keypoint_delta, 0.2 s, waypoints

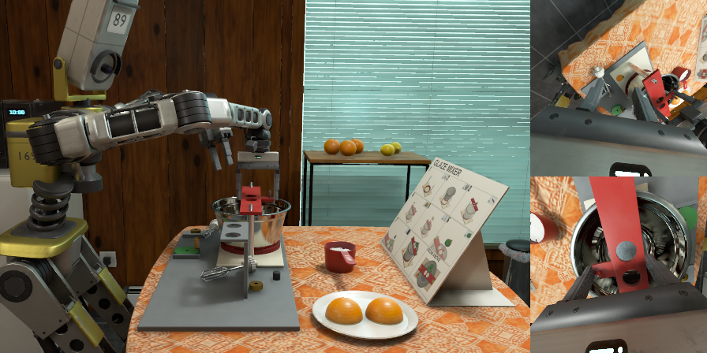R -17 303 1316, 0 99 -17, -100 0 -2, 89. L -130 253 1544, 28 92 -27, 66 -39 -64, 50. Base. Camera 1227, 0 19 98, 100 -1 0

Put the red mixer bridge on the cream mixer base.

R499496500511499502493501499 L491527473495514528479499497 B500500500
